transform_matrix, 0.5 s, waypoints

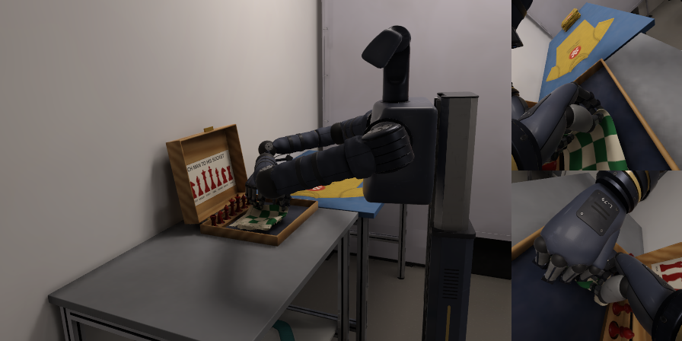R 529 -249 60, 0 -1 -100, 19 98 -1, 0, tips 17 43 122, 21 58 125, 4 56 125, -13 52 122, -28 53 110. L 436 -230 58, 0 0 -100, 20 98 0, 0, tips 16 -43 123, 22 -58 126, 4 -56 125, -13 -52 122, -27 -53 109. Base. Camera 76 1319 608, 28 -93 -24, -96 -28 -4
right matrix: -0.981 0.194 -0.001 0.529 0.194 0.981 -0.010 -0.249 -0.001 -0.010 -1.000 0.060; gripper: 0.000; thumb: 0.017 0.043 0.122; index: 0.021 0.058 0.125; middle: 0.004 0.056 0.125; ring: -0.013 0.052 0.122; little: -0.028 0.053 0.110
left matrix: -0.981 0.195 -0.005 0.436 0.195 0.981 0.005 -0.230 0.006 0.004 -1.000 0.058; gripper: 0.000; thumb: 0.016 -0.043 0.123; index: 0.022 -0.058 0.126; middle: 0.004 -0.056 0.125; ring: -0.013 -0.052 0.122; little: -0.027 -0.053 0.109
base: 0.000 0.000 0.000

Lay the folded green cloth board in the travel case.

right matrix: -0.980 0.198 -0.002 0.524 0.198 0.980 -0.007 -0.275 0.001 -0.008 -1.000 0.040; gripper: 0.009; thumb: 0.015 0.032 0.124; index: 0.021 0.066 0.125; middle: 0.004 0.067 0.126; ring: -0.013 0.063 0.122; little: -0.029 0.065 0.111
left matrix: -0.981 0.194 -0.002 0.430 0.194 0.981 0.000 -0.256 0.002 0.000 -1.000 0.038; gripper: 0.009; thumb: 0.015 -0.032 0.124; index: 0.021 -0.065 0.125; middle: 0.004 -0.067 0.125; ring: -0.013 -0.063 0.122; little: -0.029 -0.067 0.110
